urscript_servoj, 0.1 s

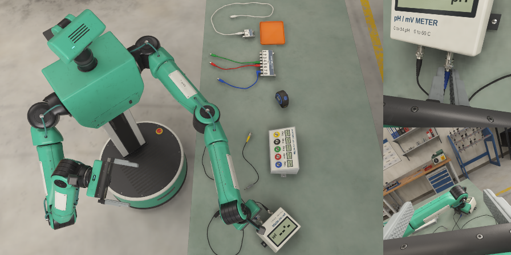R joints 51 25 -14 127 -128 72 30, 585 -123 400, 73 68 -7, 64 -72 -27, 110. L joints 83 3 -84 30 -125 91 29, 839 188 41, 15 43 -89, 6 -90 -42, 9. Torso joints 589. Camera 1020 -95 1310, -45 23 -86, 59 80 -10
servoj([0.8911, 0.4409, -0.2371, 2.2248, -2.2256, 1.2510, 0.5201]) # right
rq_move(0) # right
servoj([1.4510, 0.0496, -1.4725, 0.5221, -2.1753, 1.5796, 0.5109]) # left
rq_move(233) # left
set_torso([0.589])

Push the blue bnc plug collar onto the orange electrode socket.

servoj([0.8889, 0.4398, -0.2390, 2.2160, -2.2252, 1.2457, 0.5140]) # right
servoj([1.4571, -0.0074, -1.4734, 0.3934, -2.1795, 1.5266, 0.4502]) # left
rq_move(255) # left
